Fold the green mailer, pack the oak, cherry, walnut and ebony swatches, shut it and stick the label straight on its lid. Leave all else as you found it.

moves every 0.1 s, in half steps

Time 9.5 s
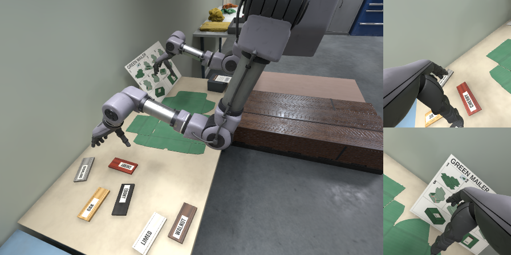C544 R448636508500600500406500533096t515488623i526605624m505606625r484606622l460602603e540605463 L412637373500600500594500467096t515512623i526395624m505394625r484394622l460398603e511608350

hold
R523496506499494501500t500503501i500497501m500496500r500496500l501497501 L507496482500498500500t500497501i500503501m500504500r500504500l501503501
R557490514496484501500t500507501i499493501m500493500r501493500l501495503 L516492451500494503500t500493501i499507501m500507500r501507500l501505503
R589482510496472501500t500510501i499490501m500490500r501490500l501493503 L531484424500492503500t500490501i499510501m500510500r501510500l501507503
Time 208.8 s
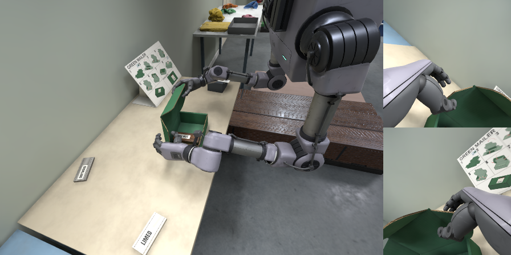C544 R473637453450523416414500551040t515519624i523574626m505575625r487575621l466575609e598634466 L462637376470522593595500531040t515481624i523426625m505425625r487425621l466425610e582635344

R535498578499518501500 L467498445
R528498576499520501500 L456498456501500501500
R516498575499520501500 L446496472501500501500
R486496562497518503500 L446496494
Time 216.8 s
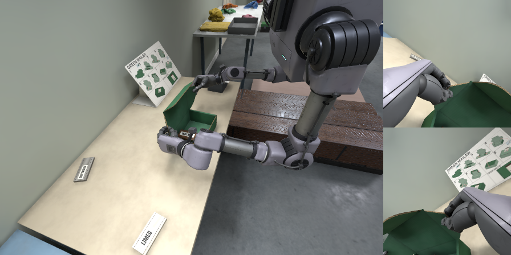C544 R490638460439524425422498563000t515540624i521552626m505552625r489551622l472548609e620626470 L463638387487524596599502513000t515459624i521446625m505447625r489449622l472451609e575636346

R458502503499504499500 L494502500500488497500
R453502501499506499500 L494502500500486497500
R452502500499506499500 L492502500501486499500
R451502499499508499500 L492504503501488499500
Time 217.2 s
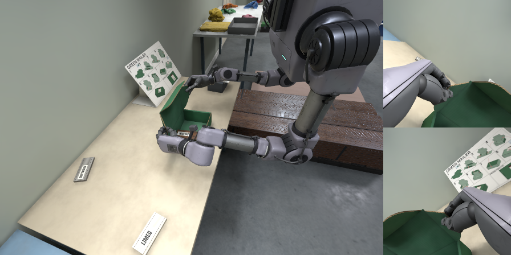C544 R481638462436524427424499566000t515541624i521553626m505552625r489550622l472548609e612630466 L461637387477524594597501523000t515459624i521446625m505447625r489450622l472451609e577636352

R451504499499508499500 L492504503501488499500
R448504496499508499500i498475488r500494497 L490504504501488499500
R451504496499508499500 L492504506499490499500
R452504494499510499500 L493504504500490497500
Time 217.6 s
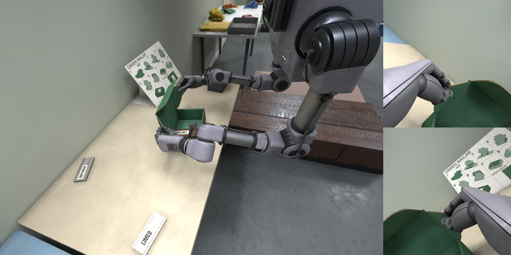C544 R470637462432524431429499570000t515541624i521553626m505552625r489550621l472548609e601633461 L459637387470525592595501531000t515459624i521446625m505448625r489451621l472451609e578635357

R455504492499510499500 L493504504501492499500
R456504490499510499500 L493504504501494499500
R459504490499510499500 L492504506500494500500
R463504492499508499500 L493502507
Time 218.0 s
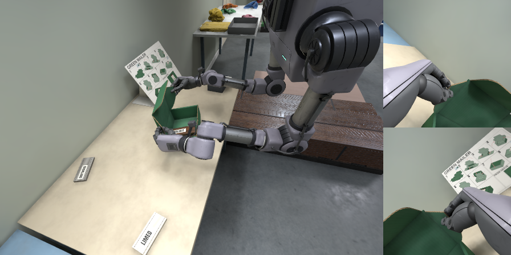C544 R461637461427524436434499575000t515541624i521553626m505552625r489550621l472548609e592635454 L457637387465525590593501536000t516459624i521446625m505448625r489452621l472451609e578635362

R467506493499508499500t506536480i498475487m500492496r500496498 L496502507501496499500
R472506492 L494502506
R476506490497506500500 L496502507
R480504492 L496502507
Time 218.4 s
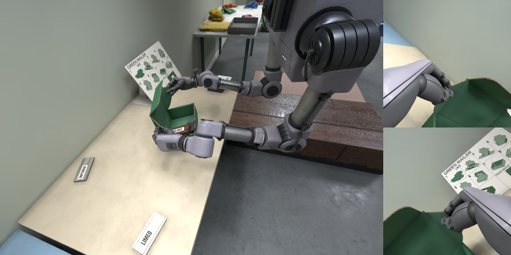C544 R456637461425524439437499577000t515541624i521553626m505552624r489550621l472548609e586635450 L456638388463525590592500538000t516459624i521445625m505448625r489452621l472451609e577635364

hold
hold
hold
R500504494 L504502507503500500500
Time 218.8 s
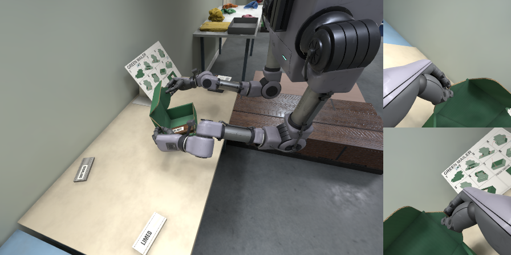C544 R455637461425524439437500578000t515541624i521553626m505552624r489550621l472548609e585635449 L456638388463525589592500538000t516459624i521445625m505448625r489452621l472451609e577635364

R501504493 L508500506
R504504493 L513500504504500501500
R506502492 L516498504
R507502490497498503500 L517498503504500504500
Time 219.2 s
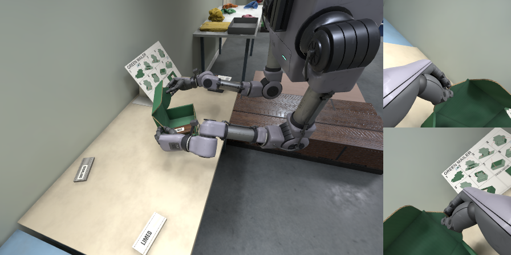C544 R456637460425524439437499578000t515541624i521553626m505552624r489550621l472548609e586635448 L458637388461523589592500540000t516459624i521446625m505448625r489452621l472451609e580634365

R508502489 L520498503506500503500
R508502489497496503500 L523498503506500503500t504464480
R508500489 L524498501506500503500
R510500490 L523500503507500504500
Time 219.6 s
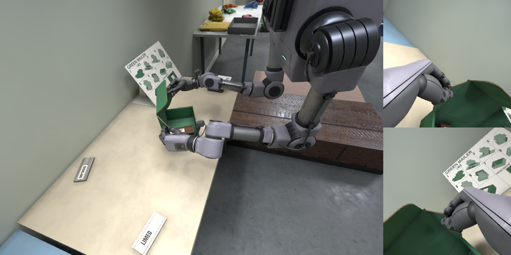C544 R458637458425523438436499577000t515541624i521553626m505552625r489550621l472548609e588634447 L463637387459520589591501541000t515459624i521446625m505447625r489451621l472451609e585634365

R510502490497496500500i498474487m500493497 L523500503508500503500
R511504489496496501500 L524500501508500503500
R510504490497496503500 L523502503508500503500
R510504490 L523502503508500503500
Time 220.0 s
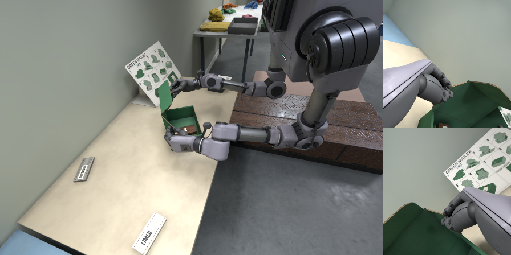C544 R460637457426521436434499576000t515541624i521553626m505553625r489550621l472548609e590634447 L468638387458515589590501543000t515460624i521446625m505447625r489451621l472451609e591633364

R510504490499496501500 L520502503506500503500
R508504492 L518502504506500503500
R507504493 L516502504507500501500
R506504492 L513502504
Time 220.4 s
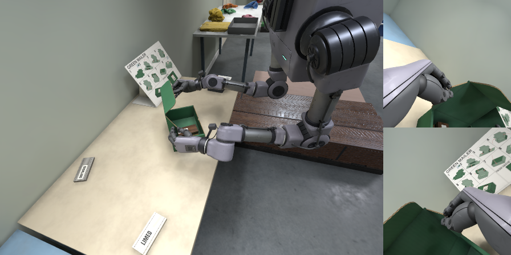C544 R462638456426520435434499575000t515540624i521553626m505553625r489551621l472548609e592634446 L472638386456512589590502544000t515460624i521447625m505447625r489450621l472451609e596632364

R506504492497496500500 L510502504504502501500
R503504494 L506502506504502501500
hold
R501502496500498500500
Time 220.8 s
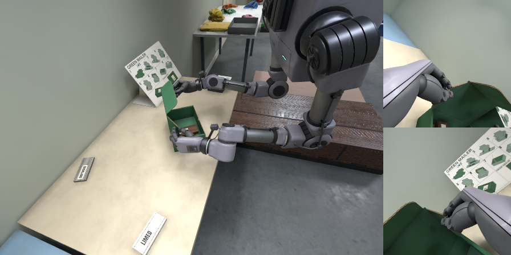C544 R463638455427520435433499575000t515541624i521554626m505553625r489551621l472548609e593634446 L473638386455512589589503545000t515460624i521447625m505447625r489450621l472451609e597632364

hold
L500502506
Rt504528487i498479491m500494498r500496498
R501502493500494494500t501510496i499493497m500498499r500499499
R503502492503490492500t500499500i500501500m500501500r500501500
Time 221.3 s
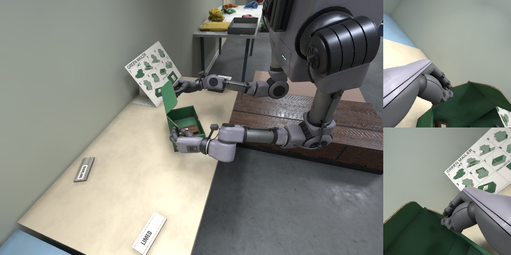C544 R463638455427520434433499574000t515540624i521554627m505553625r489551621l472548609e593634446 L473638386455512589589503545000t515460624i521447625m505447625r489450621l472451609e597632364

R504502490504488493500l500501500
R506502489501488496500m500501500r500501500l500502500
R507502487500486497500t500501500i500500499m500501500r500501500
R506502486501482499500t500499499i500501499m500502499r500503500l499504500
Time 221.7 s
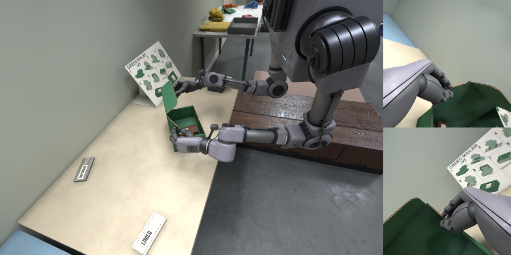C544 R464638453433524429427500569007t515536625i521558627m505557626r489552621l471550609e593634449 L473638386455512589589503545000t515460624i521447625m505447625r489450621l472451609e597632364

R506502489501476499500t500496499i501508499m500505499r499509500l498508500
R504502490500472500500t500492499i501508498m500509499r499511500l497512501
R503500492500468500500t500488499i501511497m500512499r499512500l497513500
R501500493500466500500i501509497m500510500r499510500
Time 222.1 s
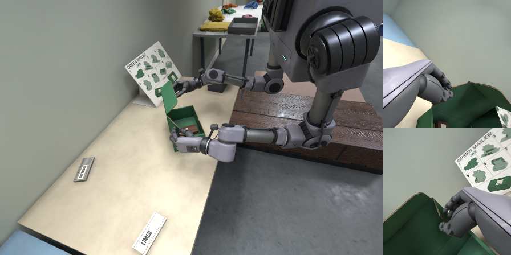C544 R465638450448524418416500554025t515527624i522569625m505567625r488564621l469562610e592635461 L473638386456512589590503544000t515460624i521447625m505447625r489450621l472451609e597632364

R501500496500466500500t500496500m500504501l499507500
R501500496500466500500m500500501l499506500
R499500496500468500500i500498500
R497500497500472500500i500496501m500499500
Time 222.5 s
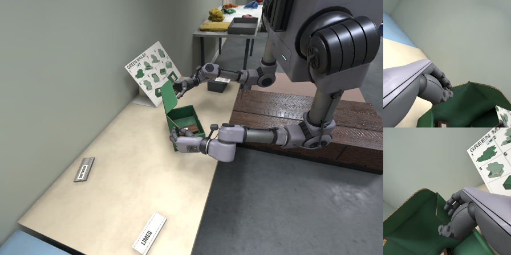C544 R466638449468524408406500533035t515523624i523576623m505571625r487570621l467570609e587634478 L473638386456511589590502544000t515460624i521447625m505447625r489450621l472451609e597632364

R497500497500478500500i499495501
R497500497500484500500i499495501
R499500499501490499500i500495501
hold
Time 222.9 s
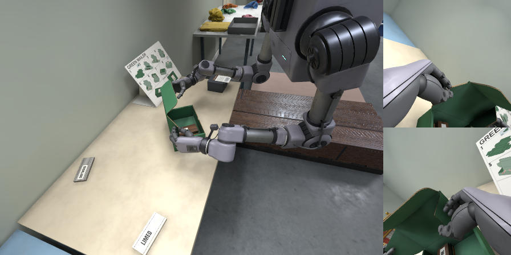C544 R466638449479524405402500521032t515523624i523571625m505570625r487570621l467571609e582633484 L472638386456511589590502544000t515460624i521447625m505447625r489450621l472451609e597632364

Ri500497500
Ri500498500
hold
R501500499i500500501 L499502501503502497500
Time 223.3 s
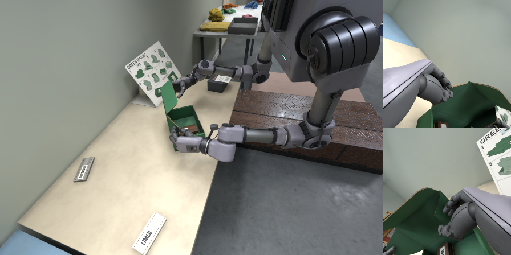C544 R466638449480525405402500521031t515523624i522568625m505570625r487570621l467571609e582633484 L472638386456511589590502544000t515460624i521447625m505447625r489450621l472451609e597632364

R503500497500502500500 L494500500504500496500
R504500496i500501500 L492500497
R507500496500504500500i500501500 L490500496
R507500496500504500500 L489500494501498499500
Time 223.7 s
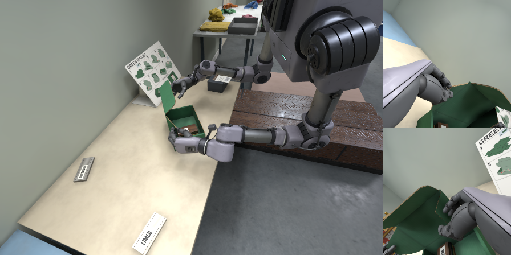C544 R467638448477525406403500523031t515523624i522569626m505570625r487570621l467571609e583633483 L471638385456511589589500545000t515460624i521447625m505448625r489450621l472451609e596632363

R508500494499506501500i500501500 L487500493
R508500494500506500500 L486500494500496500500i498519491m500510495r500504498
R510500493500506500500 L483500492
R510500490500506500500 L483500492501496499500
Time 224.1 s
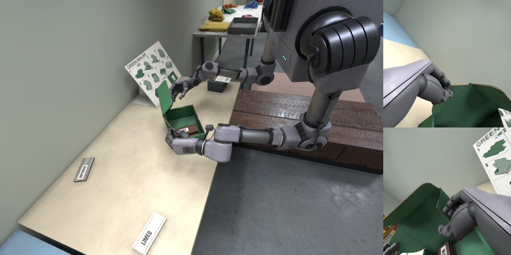C544 R469638447473524407404500527032t515523624i523570626m505570625r487570621l467571609e587634479 L468638384454512588588500547000t515459624i521446625m505448625r489450621l472451609e593633363

R511500492500506500500 L483500492501496499500
R513500490500506500500 L483500492500496500500
R513500490500508500500 L483500492500496500500
R513500484500508500500i500499500 L483500492500496500500
